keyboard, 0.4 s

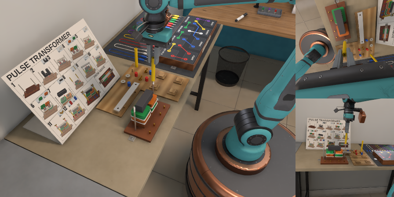R 18 503 700, 0 100 0, -91 0 42, 13. Camera 726, 0 70 71, 100 0 0

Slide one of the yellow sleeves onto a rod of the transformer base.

> f29 x13
